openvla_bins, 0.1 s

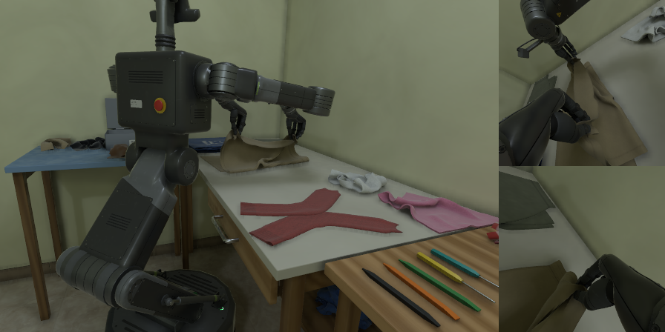R 212 -144 1382, -3 97 26, 71 -16 69, 1, tips 15 36 125, 20 51 126, 5 52 125, -12 47 121, -27 49 109. L -50 -148 1204, -3 97 26, -80 13 -58, 2, tips 15 -36 125, 22 -52 126, 5 -53 126, -13 -48 123, -28 -49 109. Base. Camera 1139, 4 -96 -26

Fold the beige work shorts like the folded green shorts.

128 128 127 128 128 128 0 128 128 128 128 128 128 128 128 128 128 128 128 128 128 128 128 128 127 128 128 128 0 128 128 128 128 128 128 128 128 128 128 128 128 128 128 128 129 128 128
